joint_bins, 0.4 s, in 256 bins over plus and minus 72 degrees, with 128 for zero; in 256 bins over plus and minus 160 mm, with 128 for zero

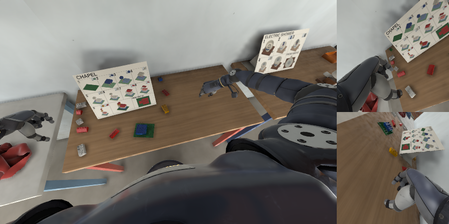R joints 48 68 -74 77 123 -48 -99, 501 -404 91, 21 -4 -98, 20 98 0, 30, tips 15 15 124, 15 78 125, 6 43 74, -10 41 66, -22 39 60. L joints -3 49 25 135 54 -98 19, 398 373 301, -2 0 -100, -100 1 2, 39, tips 15 -9 125, 15 -84 125, 6 -43 75, -10 -40 66, -21 -39 59. Torso joints 812. Base. Head -17 60. Camera 112 -22 706, 48 -15 -87, -29 -96 0

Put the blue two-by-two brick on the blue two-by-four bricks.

128 129 128 129 128 129 128 80 128 128 128 128 128 128 128 128 128 128 128 128 128 128 128 127 128 130 129 128 127 128 105 128 128 128 128 128 128 128 128 128 128 128 128 128 128 128 128 212 136 149 128 128
